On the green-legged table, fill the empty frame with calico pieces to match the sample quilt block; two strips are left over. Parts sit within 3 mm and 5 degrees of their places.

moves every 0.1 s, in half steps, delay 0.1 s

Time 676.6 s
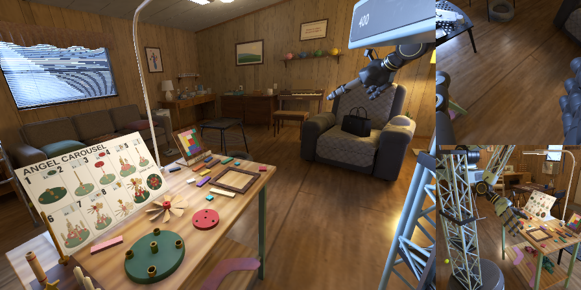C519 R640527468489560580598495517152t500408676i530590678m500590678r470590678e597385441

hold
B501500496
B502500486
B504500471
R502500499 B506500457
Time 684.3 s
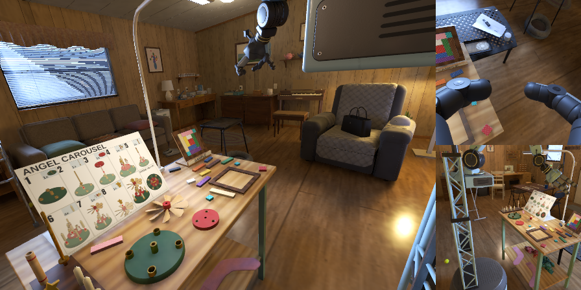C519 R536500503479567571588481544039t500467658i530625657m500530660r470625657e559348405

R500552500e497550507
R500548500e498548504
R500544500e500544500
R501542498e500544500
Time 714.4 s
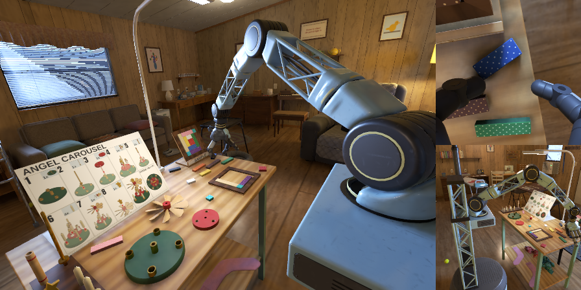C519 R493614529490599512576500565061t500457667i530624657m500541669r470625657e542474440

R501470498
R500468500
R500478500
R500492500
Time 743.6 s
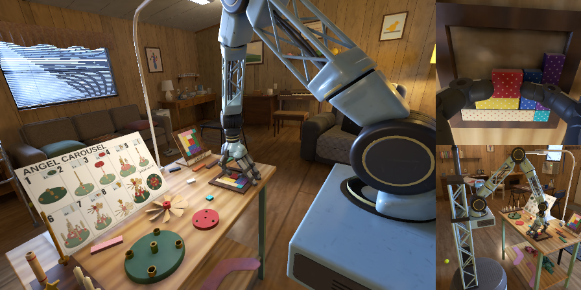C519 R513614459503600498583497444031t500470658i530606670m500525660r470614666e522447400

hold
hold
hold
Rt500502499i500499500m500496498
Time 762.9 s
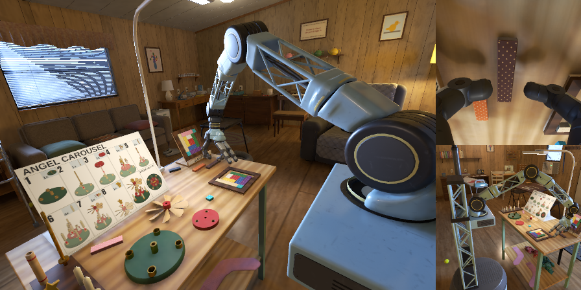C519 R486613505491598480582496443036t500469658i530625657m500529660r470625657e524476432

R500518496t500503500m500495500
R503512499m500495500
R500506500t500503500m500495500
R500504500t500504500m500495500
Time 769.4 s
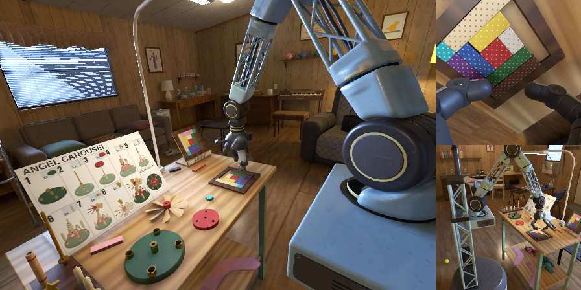C519 R517600462499599517472483594040t500467658i530623659m500530660r470622660e554433403

R471484475517444501500i500503497r500501498
R468486474517446501500
R469490476515454500500e476490464
R468494478513462499500r500501500e469494465
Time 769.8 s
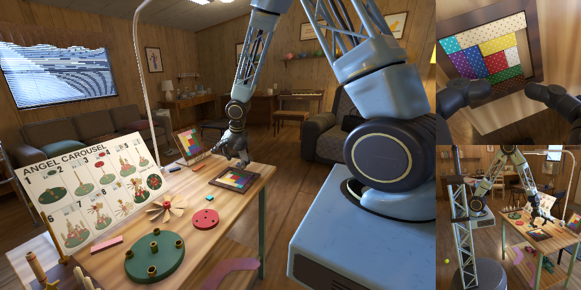C519 R511596458490596527437473573040t500467658i530622659m500530660r470624657e552429394

R470496479512468498500r500500501e463496463
R468498478510470498500r500500501
R466500477510470498500
R464502477510470498500
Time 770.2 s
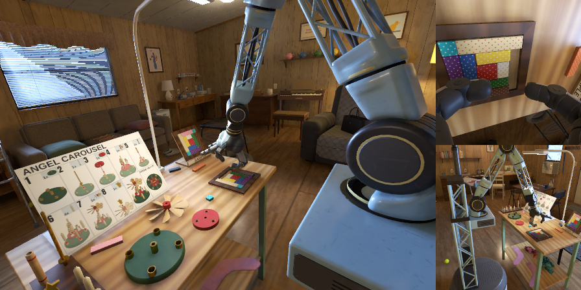C519 R504595453483593532421468552040t500467658i530622659m500530660r470625657e545428387

R462502478508470497500r500501499
R449500472510466496500e457506463
R436498467512458496500
R423492457516448494500
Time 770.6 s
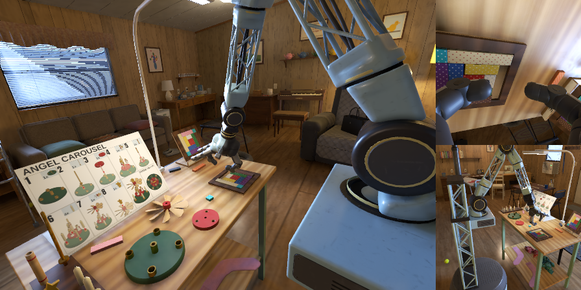C519 R496596449478592533411467531040t500467658i530622659m500530660r470623658e536429379

R419486456516444492500
R424484458514444488500
R430488456511446485500
R440492458508452486500
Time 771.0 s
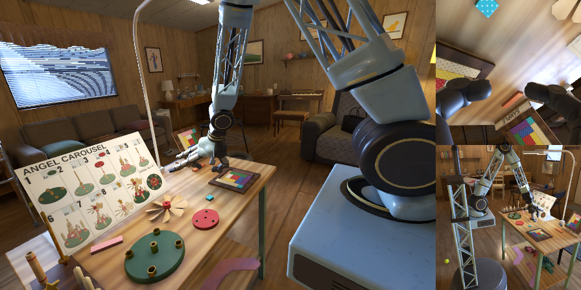C519 R480593440471590533404472491040t500467658i530622659m500530660r470623658e529429370

R451496460505460487500
R460500466503466488500e533498551
R463502469500468489500e531502556
R459504463499466487500e524508558
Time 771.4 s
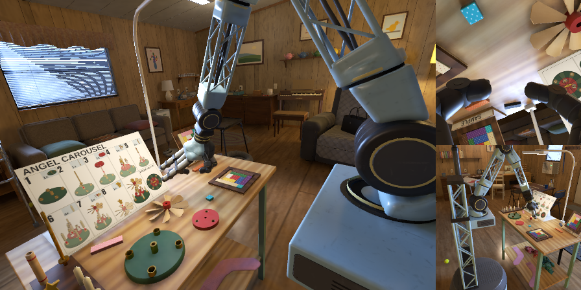C519 R469592431471592528409483461040t500467658i530622659m500530660r470623658e533429375

R455506453498460484500e515514554
R450508449499456482500e508520560
R444512442498452480500e500530567
R438514440497448477500e490540572
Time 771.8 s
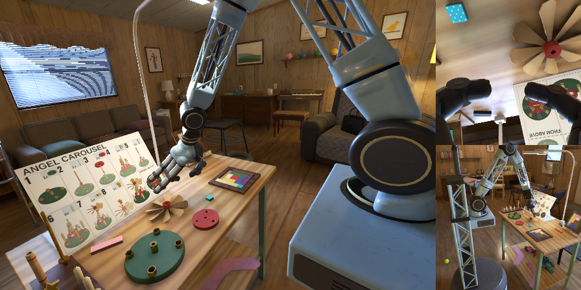C519 R460594422475595520422493437040t500467658i530622659m500530660r470623658e536431386

R437516437495446476500e478548569
R440518436493446475500e467554564
R440520436492446477500
R440522436491446479500
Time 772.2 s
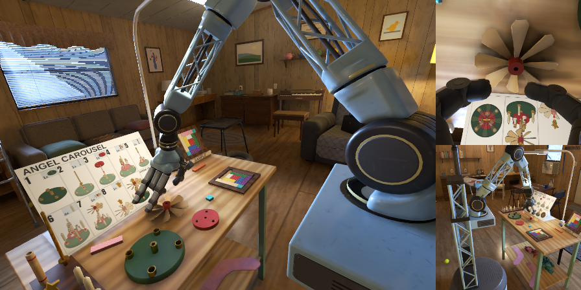C519 R447597409486598510451502413040t500467658i530622659m500530660r470623658e531440399

R440522436489446478500
R441522434490446478500
R439522433488448478500
R441524434488448478500
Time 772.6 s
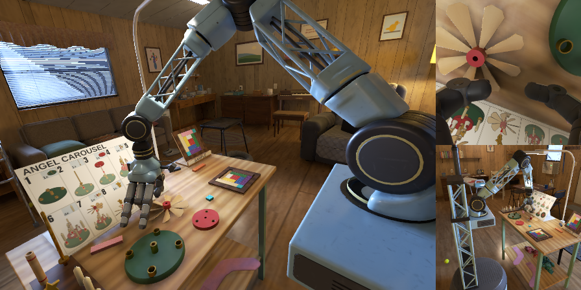C519 R435601396500600501489501401040t500467658i530622659m500530660r470623658e520455409

R440524436485448479500
R443526435484448480500
R444526436484450480500
R448526442485456483500e427592489
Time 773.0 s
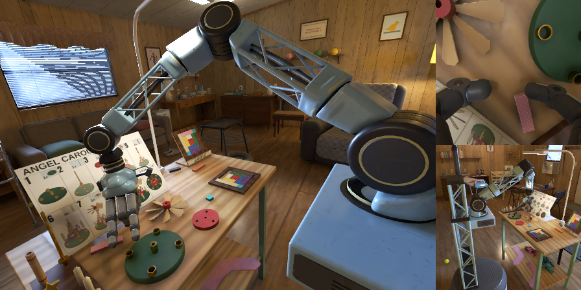C519 R423606382517598494526489404040t500467658i530622659m500530660r470623658e504473411

R458524455486466486500
R473520471491478490500
R488510486497490497500
R498502495
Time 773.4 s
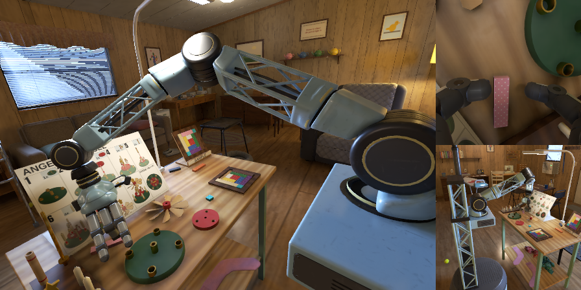C519 R414611373530595490547477415040t500467658i530622659m500530660r470623658e491489409

hold
R500500500500500500500
hold
hold
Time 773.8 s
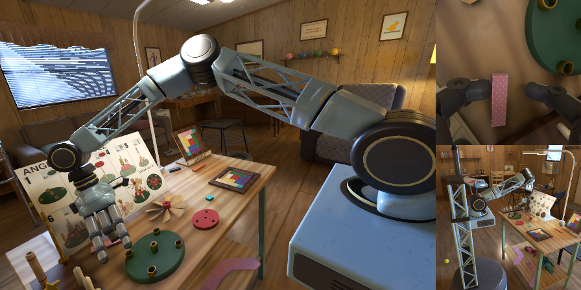C519 R414611372530595491549477416040t500467658i530622659m500530660r470623658e490490408

R494510500t500504500i500502498m500497500
R488524497499502502500t500506500m500495500
R487532495m500495500
R491526496t500504500i500503497m500495500
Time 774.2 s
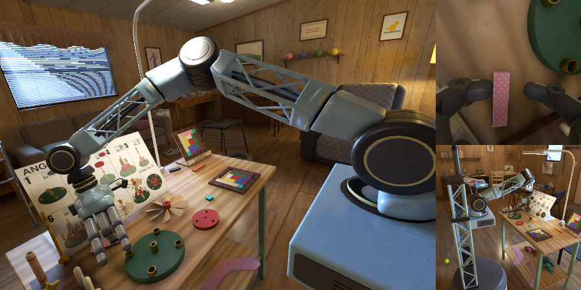C519 R413613371530595490548477416035t500470658i530621660m500528660r470623658e489492408

R496518498m500495500
R497510501t500503500m500495500
R502506501t500503500m500495500
R500504500t500504500m500495500
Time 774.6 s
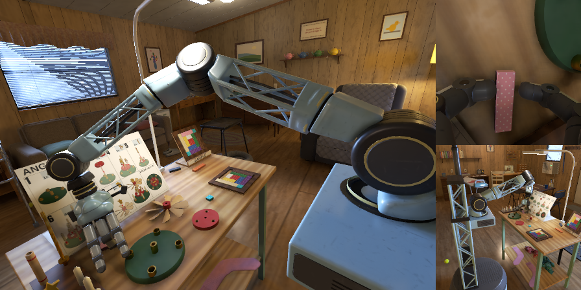C519 R411618371529595490548477416025t500473658i530621661m500522660r470623658e487495407

Rt500504500m500495500
Rt500504499m500495500
Rt500500499m500499499
Rt500501498i500502498m500496498r500499500
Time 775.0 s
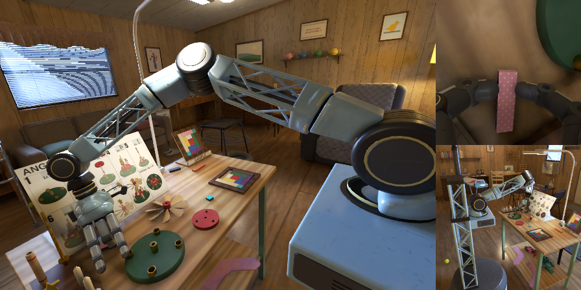C519 R411618371529595490548477415018t500476659i530621661m500518660r470623658e487495407

Ri500498501r500496503
R502500501t500503499i500497503r500495504
R502492501i500497502r500497502
R504480502i500499501r500499501
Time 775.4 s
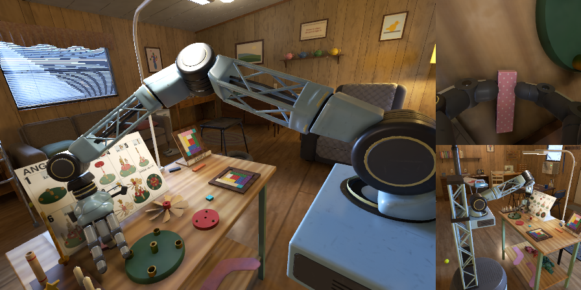C519 R411618371529595490548477416018t500476658i530616665m500518660r470616665e487495407

R503468503501502503500
R506464507503504503500i500496502m500495498
R508468508502506505500i500498501r500501499
R507476505i500498501
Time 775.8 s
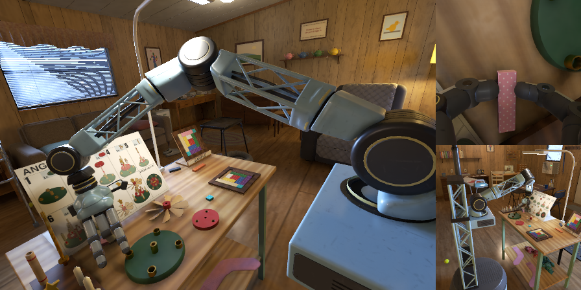C519 R412613372528596491547478415018t500477658i530614666m500518660r470614666e490490408

R505486504499504502500i500495503
Rr500498501
R500498500i500495503r500497502
Ri500497502r500496502
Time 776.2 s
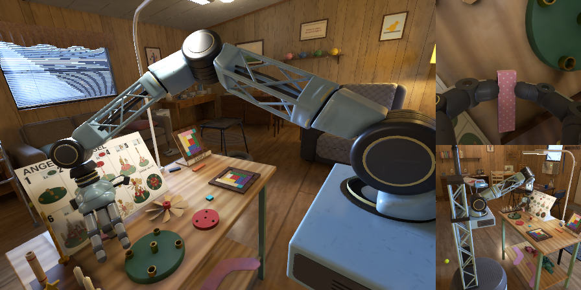C519 R413610373526596490545479413017t500476658i530609669m500517660r470613667e492487409

Rr500496502
Rr500496502
R503496503503504503500r500496502
R506492511506514507500
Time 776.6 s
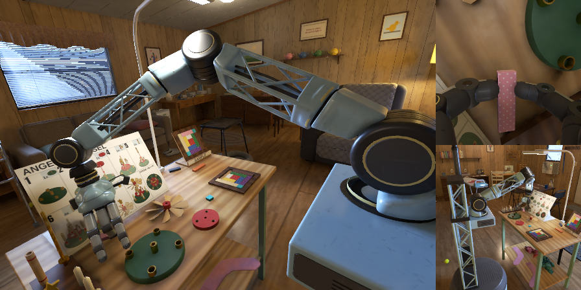C519 R413609373526596490545479413017t500476658i530606671m500517660r470607670e492487408

R514484519511526511500
R518480525511536515500
R519476527512540518500e549434503
R522474531511542520500e550432499
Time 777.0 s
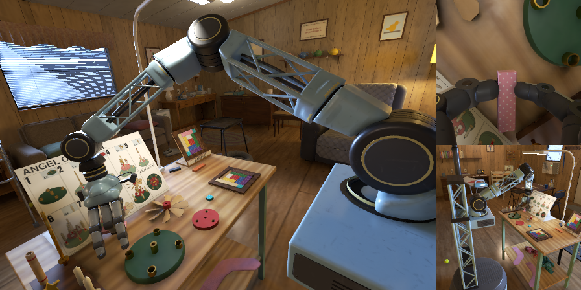C519 R415606377515599493528489405017t500476658i530606671m500517660r470605671e497478408

R522476531511542520500e550430490
R521474533511544522500
R520476530509544521500
R520476530507544520500
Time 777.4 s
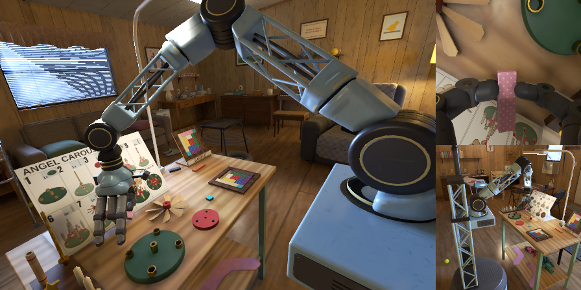C519 R419601383499600499498499400017t500476658i530606671m500517660r470605671e508464407

R520478530504542521500
R521478533503542523500
R523478533502542522500
R522478531502542522500
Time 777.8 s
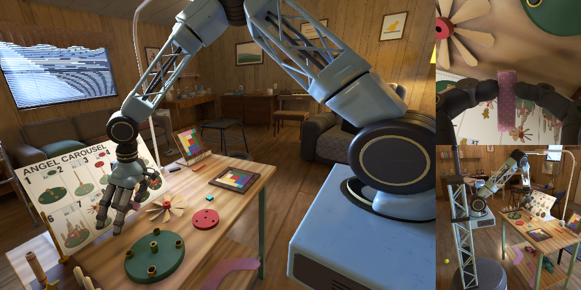C519 R423597390484599505467499406017t500476658i530606671m500517660r470605671e516451400

R522480531501542524500
R522480531499542523500
R523482533497542523500
R520484534497542523500
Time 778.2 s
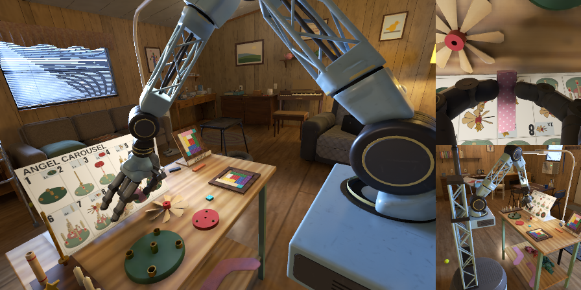C519 R428593397471595511440491420017t500476658i530606671m500517660r470605671e522440389

R518486529498536521500e504470432
R515488521497528518500
R515494521496522514500
R512496518497520512500
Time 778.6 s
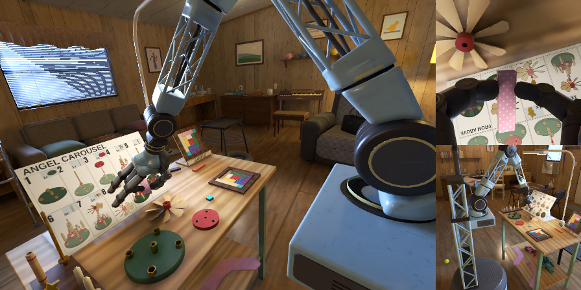C519 R431590402461590517425479437017t500476658i530606671m500517660r470605671e524434377

R511494515498520510500
R511492515497520512500
R514494519496520514500
R513496521496520514500e483500443
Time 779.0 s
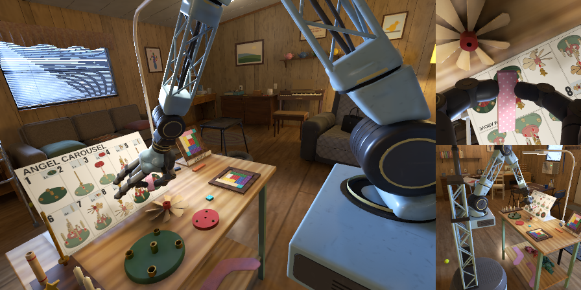C519 R434589406456587520419471449017t500476658i530606671m500517660r470605671e521432365

R516496524496524516500e484502454
R520496534492532520500e481504457
R525498539490538524500e479508463
R528502542489540526500e480510475
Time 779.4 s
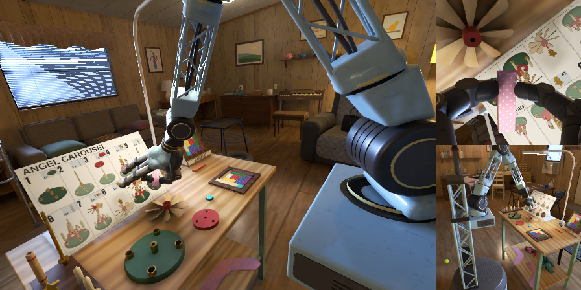C519 R437588412449582525415458468017t500476658i530606671m500517660r470605671e518432355

R531504545487540525500e482512490
R531506545487540525500e483512504
R531510545486538524500e482514516
R533514546483538525500
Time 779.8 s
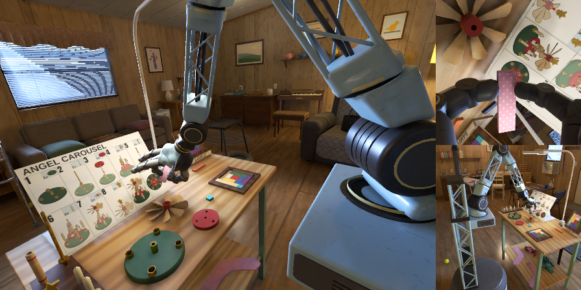C519 R443588421443575534420441497017t500476658i530606671m500517660r470605671e515434354

R536516549483538525500
R536516549482538523500
R538518550480538522500
R538518550478540521500
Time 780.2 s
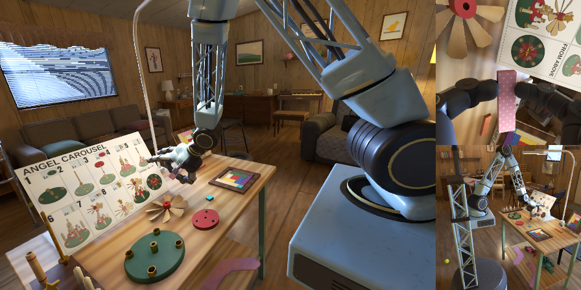C519 R450592431441570540434429526017t500476658i530606671m500517660r470605671e512437361

R540518549479538519500
R541516547478538517500
R534512538481532514500
R519506521
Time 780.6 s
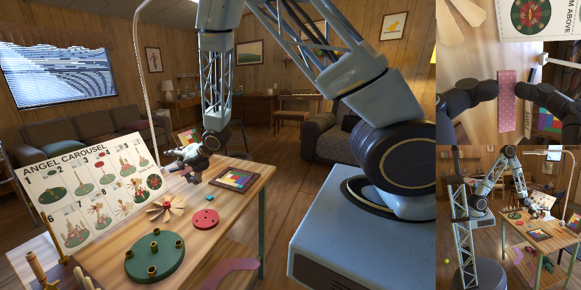C519 R459595442443569546455428553017t500476658i530606671m500517660r470605671e513439371

R506502502497504501500
hold
R500498500500500500500
R508502508495508502500
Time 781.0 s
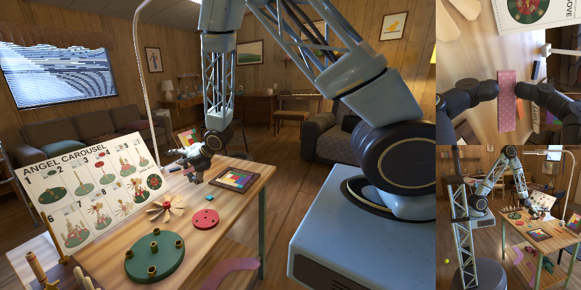C519 R460596443444569546459428557017t500476658i530606671m500517660r470605671e514439373

R523504523485522509500
R535506536478534512500
R540504538473538513500
R538504533474540511500
